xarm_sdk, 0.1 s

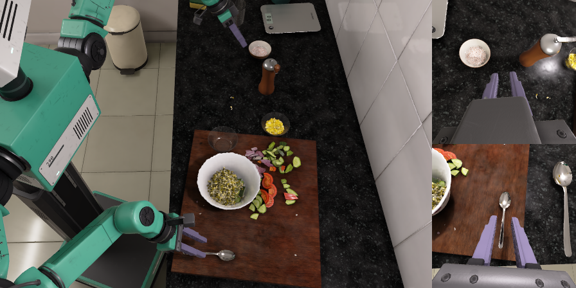R 486 -93 84, 55 16 -82, 27 -96 -1, 26. L 379 596 130, 54 6 -84, 47 -85 24, 20. Camera 612 -341 1021, -17 50 -85, 94 33 0
right.set_servo_cartesian([486.3, -92.7, 83.8, -179.6, -34.7, 15.3])
right.set_gripper_position(276)
left.set_servo_cartesian([378.6, 596.3, 130.0, 163.7, -29.0, 37.2])
left.set_gripper_position(217)

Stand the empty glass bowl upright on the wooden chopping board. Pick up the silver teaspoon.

right.set_servo_cartesian([486.6, -92.7, 83.7, -179.6, -34.7, 15.2])
left.set_servo_cartesian([381.2, 655.1, 121.7, 164.2, -38.1, 40.9])
